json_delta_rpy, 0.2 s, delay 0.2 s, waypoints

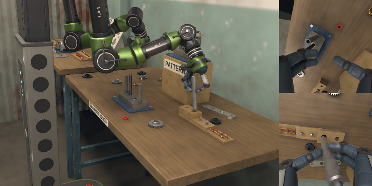R 453 -386 123, 0 0 -100, -22 98 0, 10, tips 0 -13 128, 12 14 131, -12 14 131. L 356 -47 163, -16 -6 -99, 92 36 -17, 31, tips 0 25 129, 12 -23 130, -12 -24 130. Base. Camera -309 -1370 529, 43 84 -32, 89 -45 3

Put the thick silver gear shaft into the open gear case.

{"right": {"position": {"x": -9.0, "y": 49.2, "z": 20.0}, "rotation": {"roll": 1.6, "pitch": 0.7, "yaw": 16.6}, "grip": 0.00, "thumb": {"thumb_x": 0.0, "thumb_y": 6.8, "thumb_z": -4.1}, "index": {"index_x": 0.0, "index_y": -7.9, "index_z": -5.0}, "middle": {"middle_x": 0.0, "middle_y": -8.9, "middle_z": -5.1}}, "left": {"position": {"x": 84.9, "y": 80.5, "z": -20.0}, "rotation": {"roll": 0.7, "pitch": -2.6, "yaw": -1.7}, "thumb": {"thumb_x": 0.0, "thumb_y": 0.1, "thumb_z": -0.1}, "index": {"index_x": 0.0, "index_y": -0.1, "index_z": -0.1}, "middle": {"middle_x": 0.0, "middle_y": -0.1, "middle_z": -0.1}}}
